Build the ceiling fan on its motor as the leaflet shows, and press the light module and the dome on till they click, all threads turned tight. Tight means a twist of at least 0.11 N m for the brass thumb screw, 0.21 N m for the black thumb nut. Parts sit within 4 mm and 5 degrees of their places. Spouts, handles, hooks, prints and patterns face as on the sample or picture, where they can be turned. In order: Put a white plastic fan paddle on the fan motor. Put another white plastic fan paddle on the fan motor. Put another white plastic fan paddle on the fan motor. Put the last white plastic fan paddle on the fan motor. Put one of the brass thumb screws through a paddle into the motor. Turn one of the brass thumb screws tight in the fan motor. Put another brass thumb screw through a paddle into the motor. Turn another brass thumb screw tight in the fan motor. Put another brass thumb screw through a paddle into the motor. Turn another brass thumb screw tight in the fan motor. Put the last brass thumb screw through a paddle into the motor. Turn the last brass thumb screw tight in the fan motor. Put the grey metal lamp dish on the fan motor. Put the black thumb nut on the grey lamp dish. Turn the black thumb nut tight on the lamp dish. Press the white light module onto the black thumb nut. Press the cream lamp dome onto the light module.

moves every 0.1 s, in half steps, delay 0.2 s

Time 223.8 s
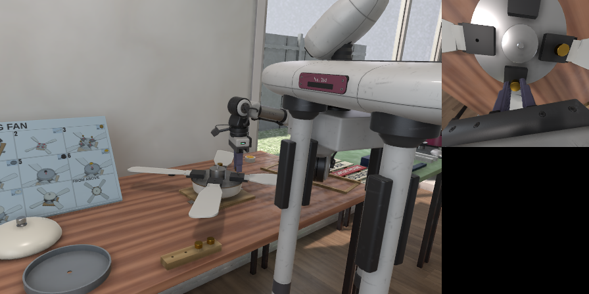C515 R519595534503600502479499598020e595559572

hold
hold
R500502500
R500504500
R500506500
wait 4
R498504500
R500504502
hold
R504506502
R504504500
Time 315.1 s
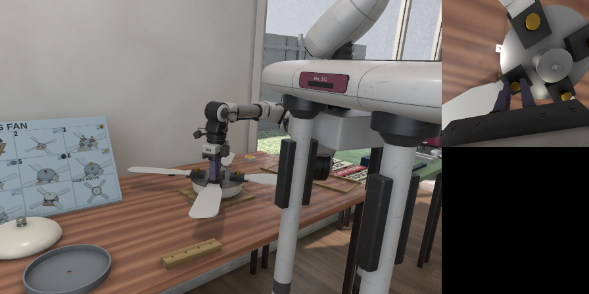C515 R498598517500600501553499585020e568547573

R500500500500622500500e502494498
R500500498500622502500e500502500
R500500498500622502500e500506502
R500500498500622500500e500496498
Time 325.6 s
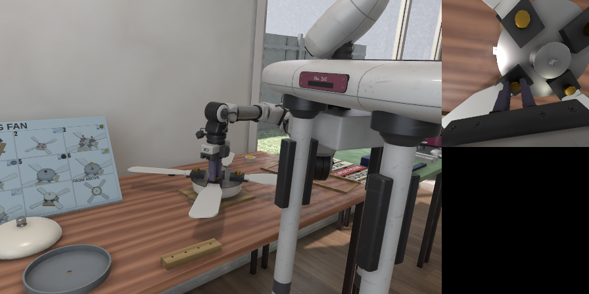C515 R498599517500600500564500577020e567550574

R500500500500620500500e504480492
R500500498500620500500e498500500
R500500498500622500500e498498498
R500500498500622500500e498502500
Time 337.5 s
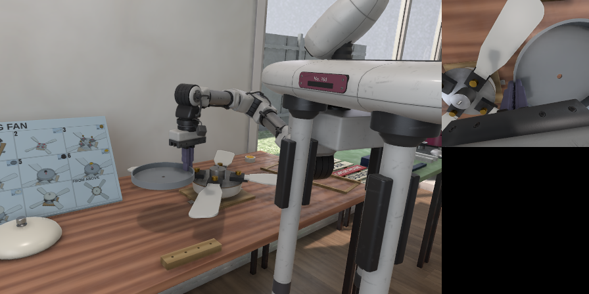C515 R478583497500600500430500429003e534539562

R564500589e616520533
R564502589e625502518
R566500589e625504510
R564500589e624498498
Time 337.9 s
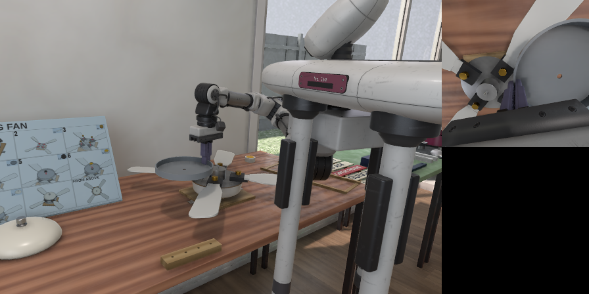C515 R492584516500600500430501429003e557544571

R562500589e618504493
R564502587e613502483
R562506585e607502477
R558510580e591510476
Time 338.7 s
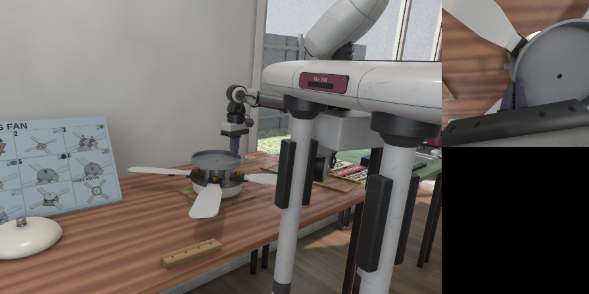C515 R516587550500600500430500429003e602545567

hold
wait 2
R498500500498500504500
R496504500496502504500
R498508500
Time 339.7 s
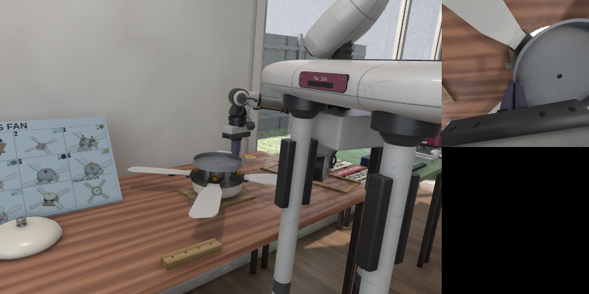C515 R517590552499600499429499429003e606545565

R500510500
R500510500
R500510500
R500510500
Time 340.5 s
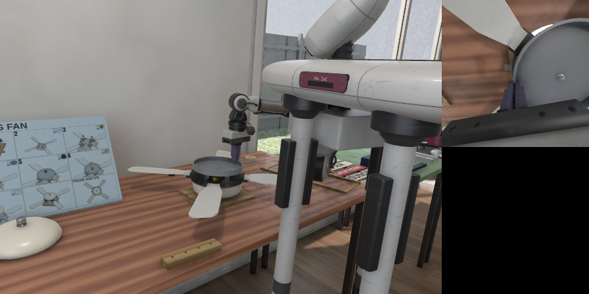C515 R517594552498600499429498429003e606547566

hold
hold
hold
R500500500500500500515
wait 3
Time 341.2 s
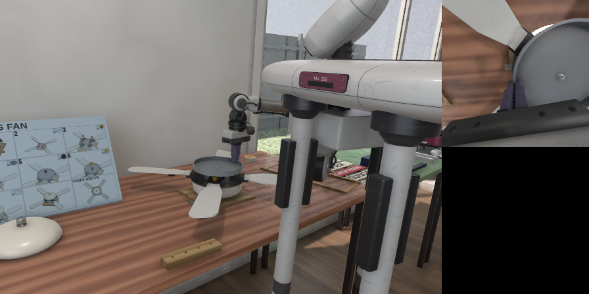C515 R517594552499600499429499429003e606547566

hold
hold
R500496500500500500524
R498476502500498500500
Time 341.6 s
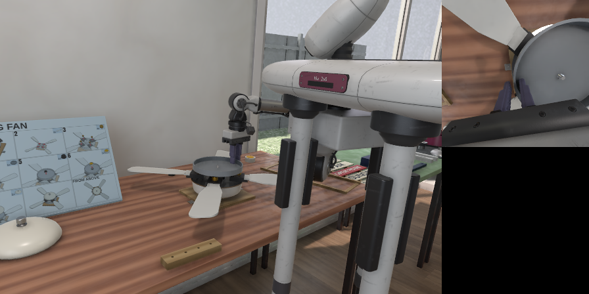C515 R517594552499600499429499429018e606547566

R492452504500492500500
R465448520500468500500
R434458539500442500500
R414476550500426500500
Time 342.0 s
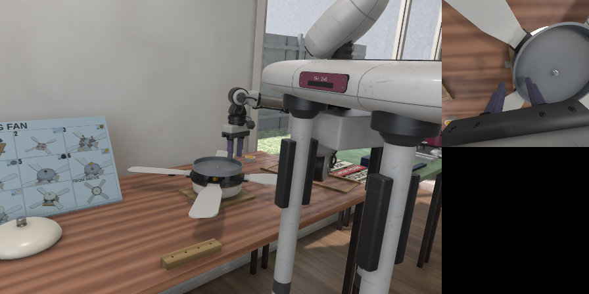C515 R516587553499600499433499426042e605545565

R412490550500422500500e413490520
R412498550500422500500e415490514
R412500552502422500500
R410502552502420502500e414502508
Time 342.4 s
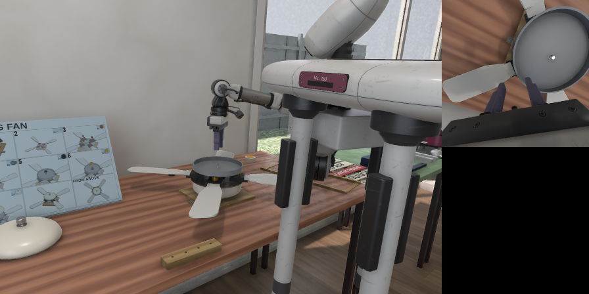C515 R498582563500600498480498402042e588544571

R410502552502420502500e416490500
R412500552502422502500
R412504552502422502500
R410516552500422502500
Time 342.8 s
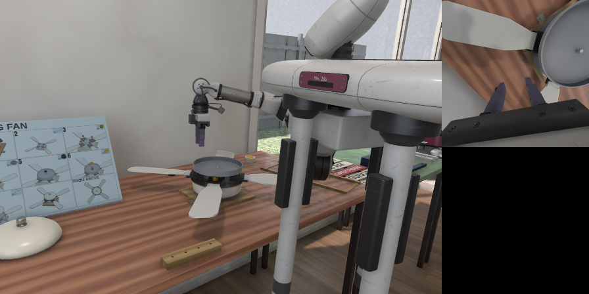C515 R480582574500600499538499407042e569543572

R412530552502422502500
R420552548502428502500
R432574541502438502500
R449592530502456502500
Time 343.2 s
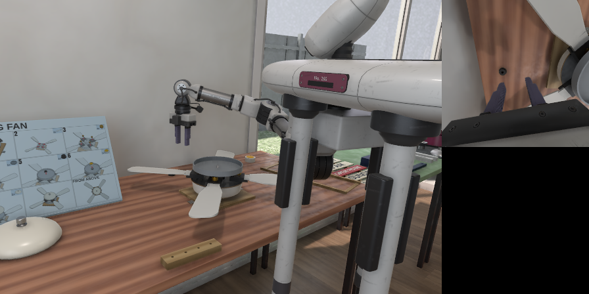C515 R461586584500600499582499442042e549548571

R467600519502472502500
R484588511
R496566504500496500500
R500536500
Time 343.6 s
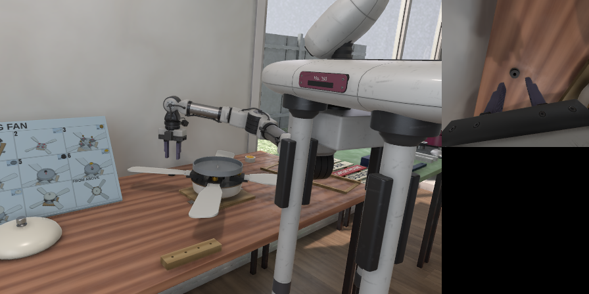C515 R452605590500600500595500468042e539557569

hold
hold
hold
R500520498
R500540494
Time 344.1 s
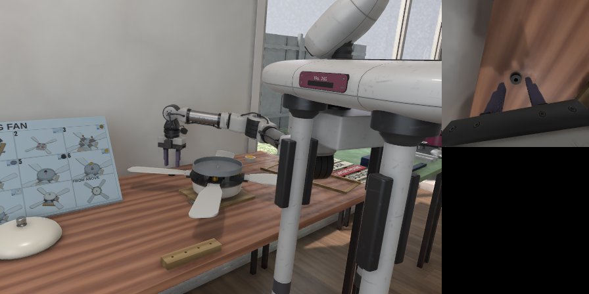C515 R451612590500600500595500469042e538562570

R500546496
R500536498
R500520500
hold
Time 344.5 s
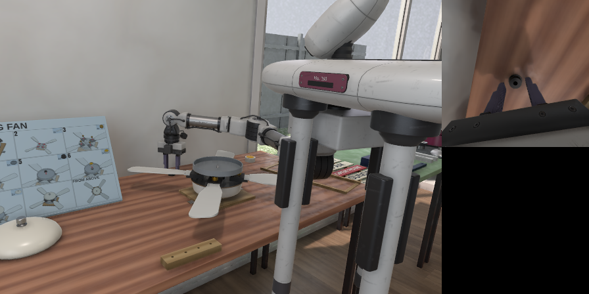C515 R451618589500600500595500469042e539565570

R500500500
R500500500500500500474
R500500500
hold
hold
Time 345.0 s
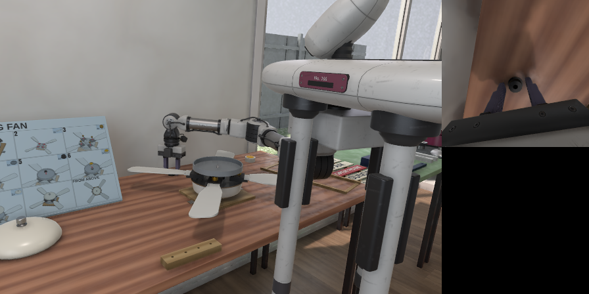C515 R451621589500600500595500469042e539566570

hold
hold
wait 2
R500472500
R502440500
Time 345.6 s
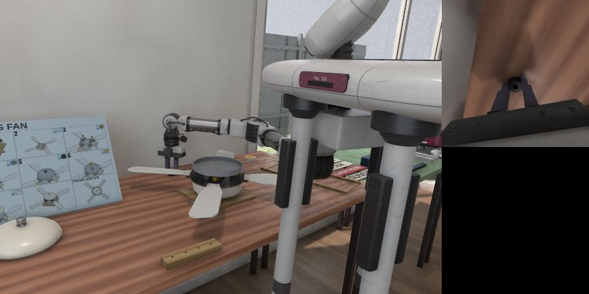C515 R451621589500600500595500469025e539566570

R504410496502496500500
R510398490500490500500
R519392481500478500500
R529398471500466500500
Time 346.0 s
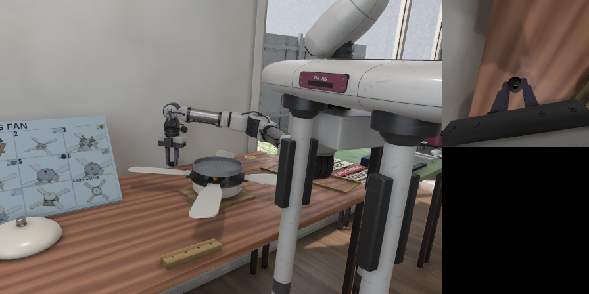C515 R452607589500600500596500471025e539560570

R544414454500450500500
R555436439500434500500e558454505
R563462431498426500500e568464507
R567484429498422498500e567490511
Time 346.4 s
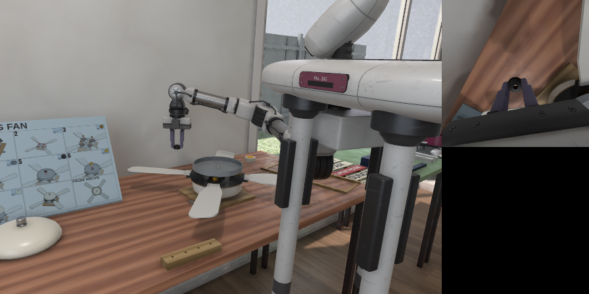C515 R459587581499600501600501500025e545550570

R569498429500422498500e563502511
R567500427500422500500e566488505
R567500427498420500500e562486501
R569502427498420498500
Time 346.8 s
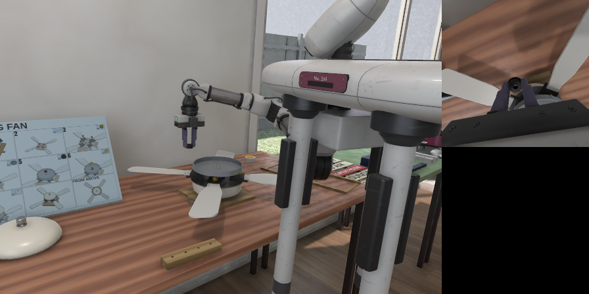C515 R473584566499600501584500554025e559545572

R567506427498420498500
R567504427500422498500e548506502
R567506429500422500500e550492496
R563512433500426500500e542504498
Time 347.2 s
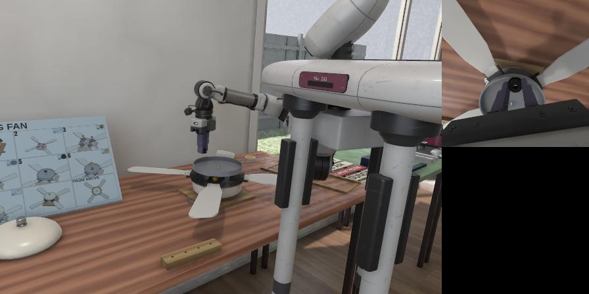C515 R487584550499600501540500591025e571545573

R548520446498442498500
R532526465498462498500
R515518481498480500500
hold
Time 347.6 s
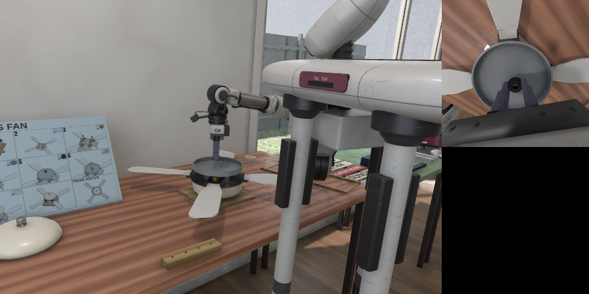C515 R499587538500600501494499600025e580546572

hold
R500500500
R500500500500498500500
R500504500500488500500
R500510500500478498500
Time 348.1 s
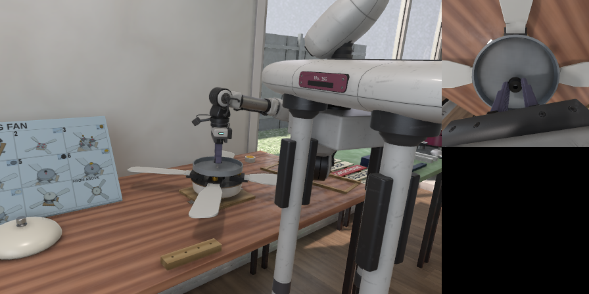C515 R500588536499600500489500599025e581549573

R500512500500482498500
R500512500
R500512500
R500512500
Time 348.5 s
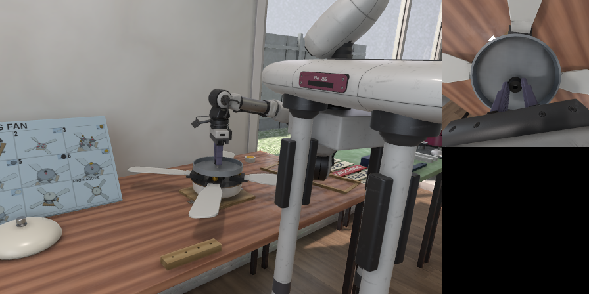C515 R500590536500600500478500598025e580551574

R500510500
R500500500
hold
hold
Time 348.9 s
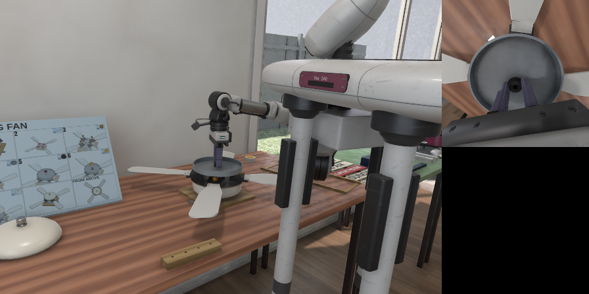C515 R500592536500600500477500597025e580552574

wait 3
R502500500500550500500
R502500500500600500500
R502500500500622500500
R500500500500622500500
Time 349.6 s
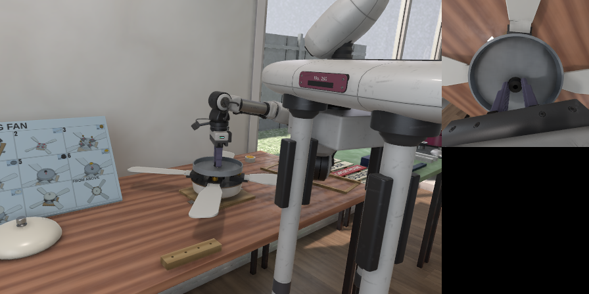C515 R500592536500600500490500600025e580551573

R500500500500622500500
R500500500500624500500e507468488
R500500498500624500500e502490496
R500500498500622500500e502494498
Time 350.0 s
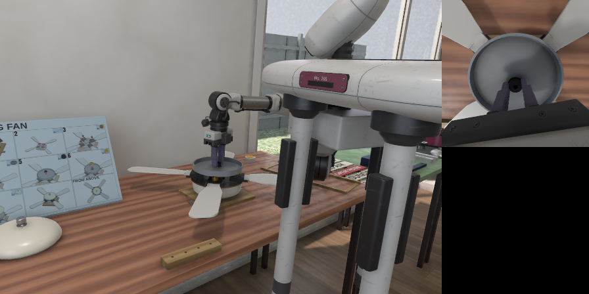C515 R500592536500600500571500570025e584540570

R500500498500622500500e500500500
R500500498500622500500e498502500
R500500498500622500500e500504502
R500500498500622500500e496502500
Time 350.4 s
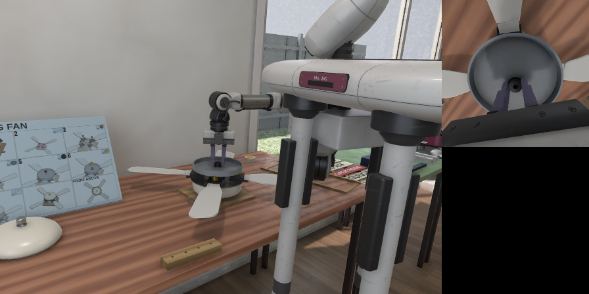C515 R501592536500600500599500487025e584538569

R498500498500622500500e498494498
R498500498500622500500e498500500
R498500498500622500500e496504502
R498500498500622500500e498500500
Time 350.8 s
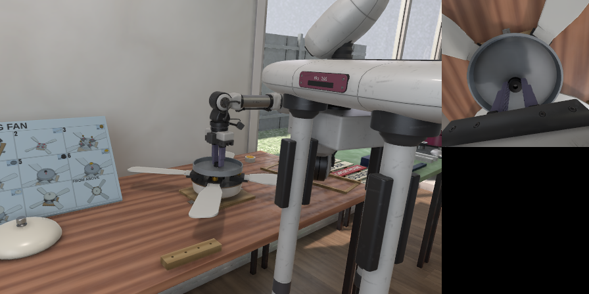C515 R501592536500600500552500415025e584538569

R498500500500624500500e498502502
R498500500500624500500e500494498
R498500500500622500500e500500500
R498500500500622500500e500498498
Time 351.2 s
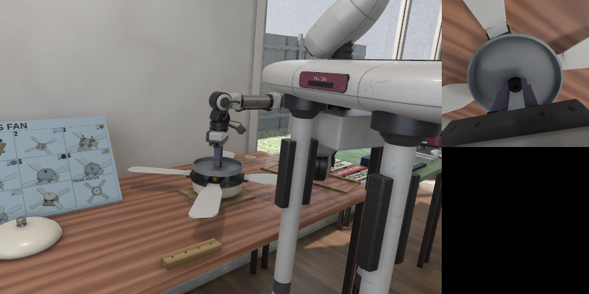C515 R501592536500600500466500406025e584538569

R498500500500622500500e500498500
R498500500500622500500e498506504
R498500500500622500500e500498500
R498500502500616500510e500500500
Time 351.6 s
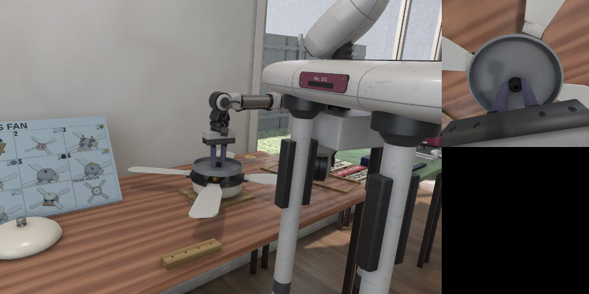C515 R501592536500600500405500468025e584538569

R500500502500574500507e500506502
R500500502500522500500
R500500500500456500500
R500500500500406500500
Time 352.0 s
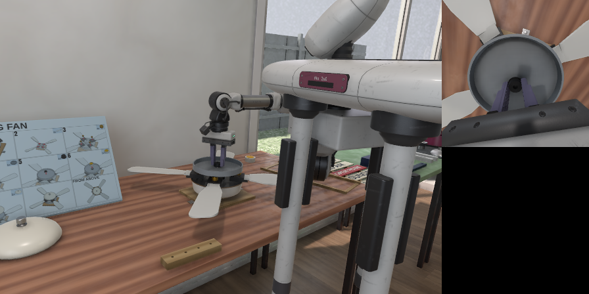C515 R500592536500600500409500542025e584538569

R500500500500382500500e485558521
R500500500500378500500e487548517
R500500500500378500500e494520506
R500500500500378500500e502498500
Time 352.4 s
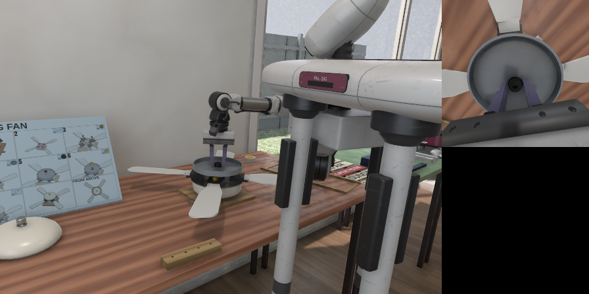C515 R500592536500600500401500489032e582546572

R500500500500378500500e500500500
R500500500500376500500e502492498
R500500500500376500500e500500500
R500498500500378500500e502498500
